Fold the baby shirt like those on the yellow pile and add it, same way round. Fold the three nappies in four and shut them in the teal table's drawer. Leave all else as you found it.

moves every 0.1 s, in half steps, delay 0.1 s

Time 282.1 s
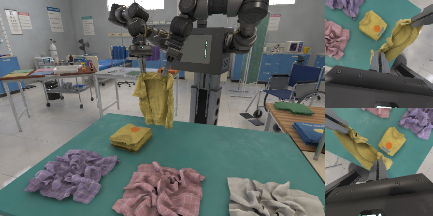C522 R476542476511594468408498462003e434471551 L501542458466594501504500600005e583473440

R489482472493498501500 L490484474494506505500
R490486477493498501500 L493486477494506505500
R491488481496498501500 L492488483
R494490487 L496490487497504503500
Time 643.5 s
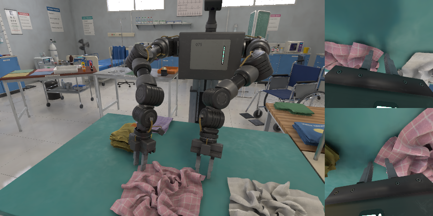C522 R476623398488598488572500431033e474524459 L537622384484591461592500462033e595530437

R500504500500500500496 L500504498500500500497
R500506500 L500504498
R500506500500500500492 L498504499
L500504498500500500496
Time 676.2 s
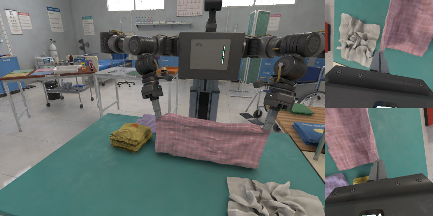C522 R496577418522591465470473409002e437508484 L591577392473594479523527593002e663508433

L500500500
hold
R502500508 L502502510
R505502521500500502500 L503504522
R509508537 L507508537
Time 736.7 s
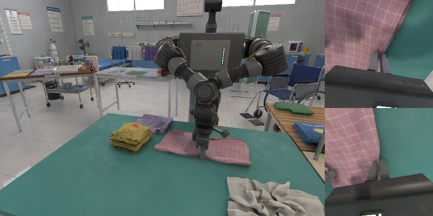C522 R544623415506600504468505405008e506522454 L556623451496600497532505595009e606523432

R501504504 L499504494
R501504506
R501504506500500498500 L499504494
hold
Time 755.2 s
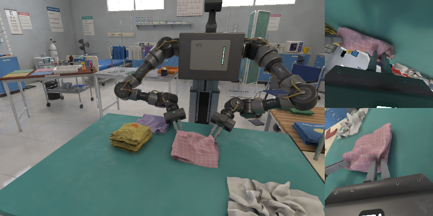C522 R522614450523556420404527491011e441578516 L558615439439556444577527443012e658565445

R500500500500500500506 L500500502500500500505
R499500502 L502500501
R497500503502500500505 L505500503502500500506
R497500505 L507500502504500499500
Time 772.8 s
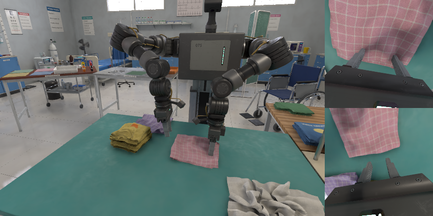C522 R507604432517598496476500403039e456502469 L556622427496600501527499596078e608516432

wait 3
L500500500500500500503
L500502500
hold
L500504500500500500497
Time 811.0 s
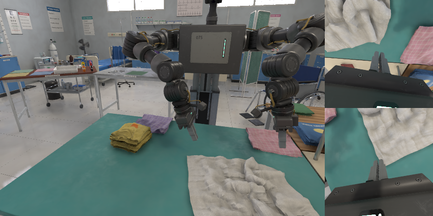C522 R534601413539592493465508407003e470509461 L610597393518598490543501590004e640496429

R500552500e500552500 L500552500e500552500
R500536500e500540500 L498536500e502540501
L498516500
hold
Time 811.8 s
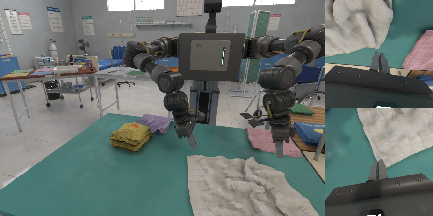C522 R534610413539592493465508407003e470520461 L610606393518598490543501590004e640506429

R498502499499496504500 L502504500498498500500
R495504497498492509507 L504508499498496500500
R493506496497488513500 L506512499499494502500
R492508494496486517506 L507516496499494504495
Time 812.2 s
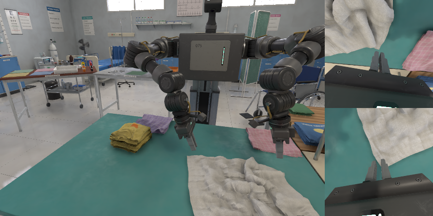C522 R533611412536593494467506406014e471519460 L610607393518598489542502591004e641507429

R492510492496486517500 L507518496
R492512492498486517505 L508520498499496502500
R492514494500486516500 L506520499500498502500
R493514496502486516505 L506522499
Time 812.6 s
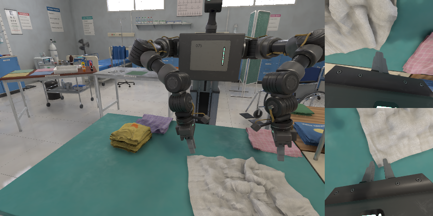C522 R532613411526596495476501403025e477517458 L612610392517598489539504592000e642509429

R495516495501486514500 L506524499500500502500
R494516493501488512500 L506526499500500502500
R495514495502490510500 L506522499
R495510497502492508500 L504518499500500502500
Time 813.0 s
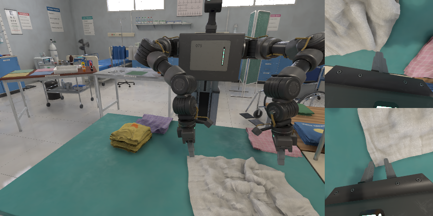C522 R531616410518598498484501401030e485517456 L613615392515598490539503592000e643512429

hold
R500502500500498502503
hold
hold
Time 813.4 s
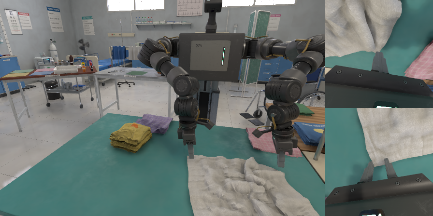C522 R531616410515599499487501401033e488518455 L613617392515598490539503592000e644514429

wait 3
R500504500 L500504500
R500508500500498502500 L500508500500500502500
R500514500499496504500 L500514502
R500516500500494506500 L500518502501500504500
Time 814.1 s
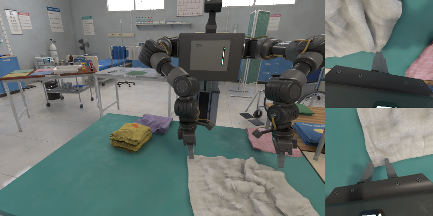C522 R531617410514599500488501401033e489518455 L613617392514598490539503592000e644515429

R500518500500494506500 L499520502501500504500
R500516500501494504500 L499518502501500504500
R500514502501496504500 L499514502
R500510500 L500510500500500502500
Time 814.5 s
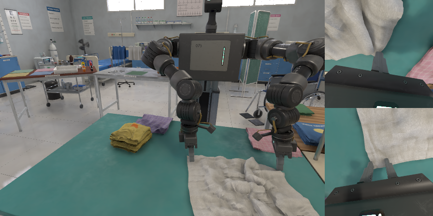C522 R531621410511599500492501400033e492520455 L613621392512599491539504592000e645517429

R500506500 L500506500
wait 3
L498500500
L500502500
hold
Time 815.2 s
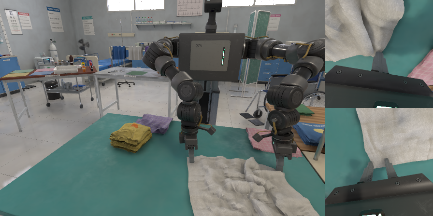C522 R531622410510599500492501400033e493521454 L613622392512599491538504592000e645518429

L500504500
L500504500
L500504500
L500504500
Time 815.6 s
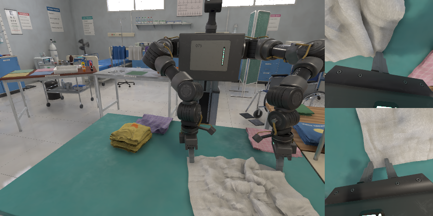C522 R531622410510599500492501400033e493521454 L613623392511599491538504592000e645519429

hold
L500504500
hold
hold
hold
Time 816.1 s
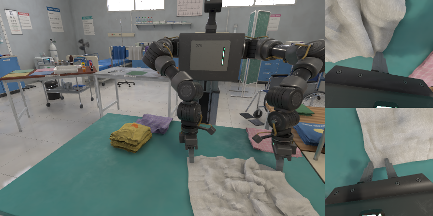C522 R531622410510599500492501400033e493521454 L613623392512599491538504592000e645519429

L500504498500500500510
L499502496500500500507
L499502496502500500510
L499502496
L499502494500500500508
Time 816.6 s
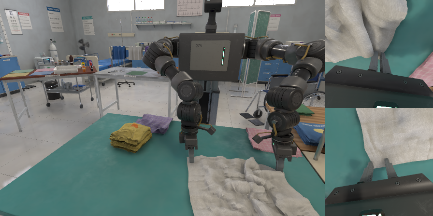C522 R531622410510599500492501400033e493521454 L613623391512599492539503592004e644519429

L498502492500500500500
L498502492500500500506
L496502493
L496502493500500500506
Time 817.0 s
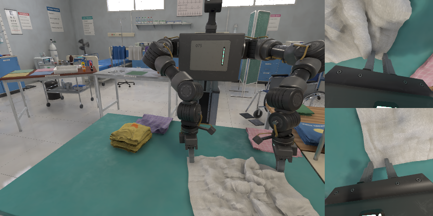C522 R531622410510599500492501400033e493521454 L613623390512599492539503592022e643520429

L496504493
L499504494500500500504
L499502494
L499502494
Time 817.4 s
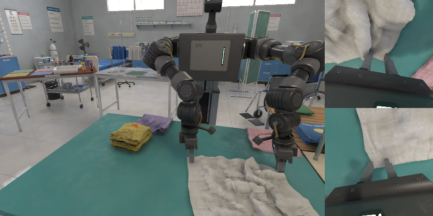C522 R531622410510599500492501400033e493521454 L612623389512599492539503592032e641520429

L499502494
hold
hold
L500502498500500500503
hold
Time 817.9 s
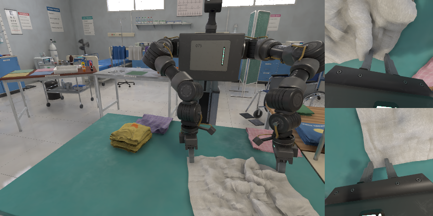C522 R531622410510599500492501400033e493521454 L612623388512599492539502592032e641520428

hold
L500502500500500500497
hold
L500502500498500500490
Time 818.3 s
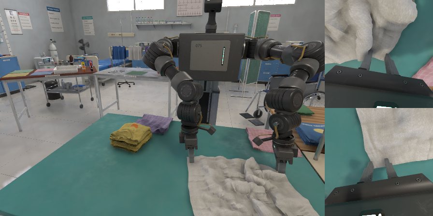C522 R531622410510599500492501400033e493521454 L612623388512599493539502592034e640520428

hold
L500502500498500500510
L500502500500500500500
hold
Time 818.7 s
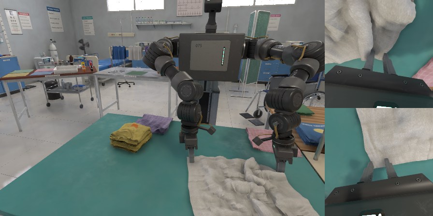C522 R531622410510599500492501400033e493521454 L612623388512599492539503592025e640520428

hold
hold
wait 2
L501502498502500500497
hold
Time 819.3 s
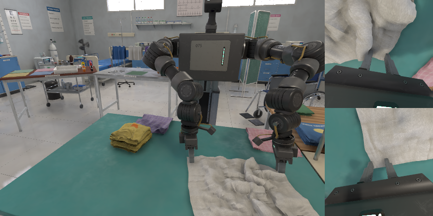C522 R531622410510599500492501400033e493521454 L612623388512599492539502592034e640520428

L500502498502500500500
L500500498502500500500
hold
hold
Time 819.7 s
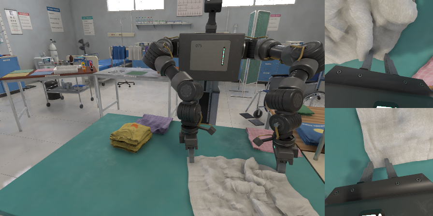C522 R531622410510599500492501400033e493521454 L612623388512599494539501592031e639520428

L500500500500500498503
hold
hold
L500500500500498500497
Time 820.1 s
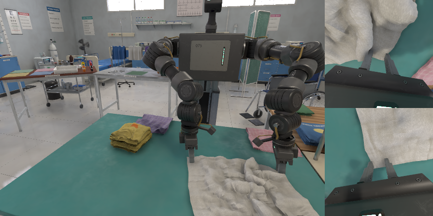C522 R531622410510599500492501400033e493521454 L612623388513599494539500592034e638521428

hold
hold
L500500500500500500490
R500502500 L500502500500502500503
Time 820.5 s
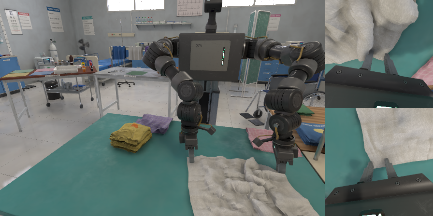C522 R531622410510599500492501400033e493521454 L612623388513599494538500593025e638521428

R500506500 L500504500
R500508502 L500508500
R500508502
R502506500
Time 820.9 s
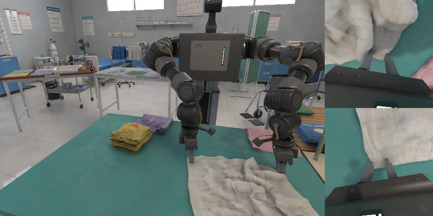C522 R531623410510599500492501400033e493521454 L611623388513599494539500592034e638521428

R501506498 L502506501
R501506498
R500506500500500500497
hold
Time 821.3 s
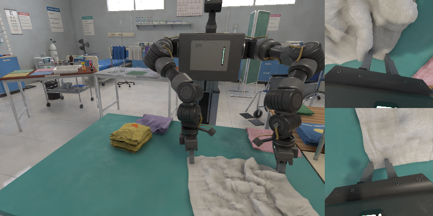C522 R531623410510599500492501400032e494522454 L612623388513599494539500592034e638521428

L500508500
hold
L500506500500500500495
hold
hold
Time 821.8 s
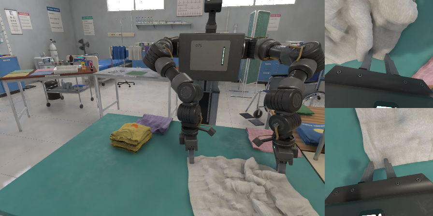C522 R531623410510599500492500400030e494522454 L612623388513599494539500592034e638521428

L500508500
R500508500502500500496 L500508500500498500496
hold
R500506500 L500506500
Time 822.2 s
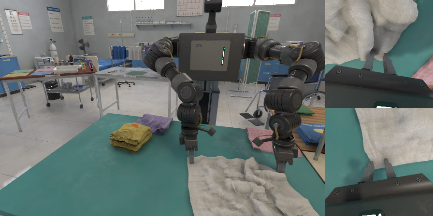C522 R531623410510599500492500400029e494522454 L612623388513599494538500592026e638521428

hold
R500506502502498500495 L500508500500500500495
hold
R500508502502500500496 L502508500500500500496
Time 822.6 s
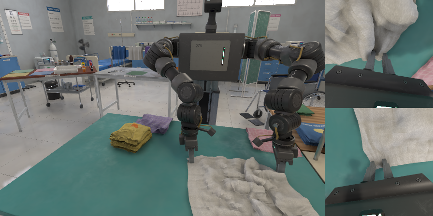C522 R531623410510599500493501400021e494522454 L612623388513599494538500592021e638521428

hold
R500506502500500500495 L501506498500500500495
hold
R500506500502500500496 L500508498500500500497
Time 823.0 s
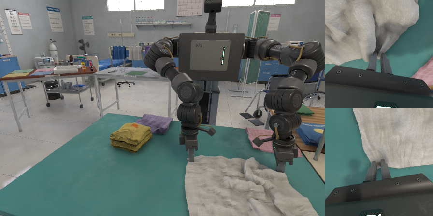C522 R531623410510599500493500400013e494522454 L612623388513599494538500592012e638521428

L500508500
R500508500502500500497 L500508500500500500497
hold
R500506500
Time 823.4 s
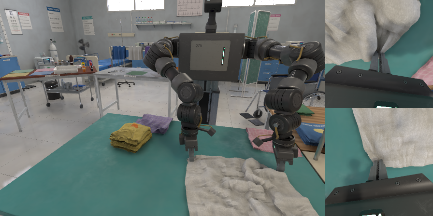C522 R531623410510599500493501400003e494522454 L612623388513599494538500593006e638521428

L500508500
R500508500500500500495
L500508500502502500490
hold
R500506500 L501510498500500502500
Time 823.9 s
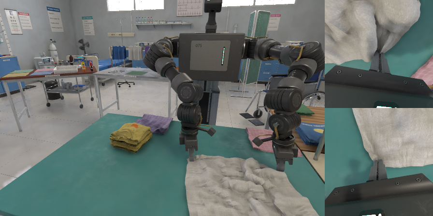C522 R531623410510599500493500400001e494522454 L612623388513599494538500592004e638521428

L501510498
R500508500 L501508498
hold
hold
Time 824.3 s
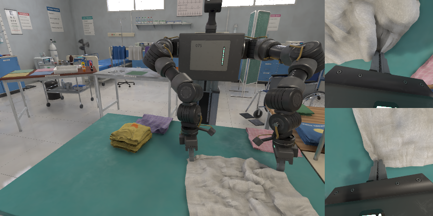C522 R531623410510599500493500400001e494522454 L612622388513599495538500592004e638521428

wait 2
R500500500 L500502498
R500492500500502500500 L500494500500500502500
R498480500500504498500 L498482500499500504500
R498468500497504497500 L498472500500498506500
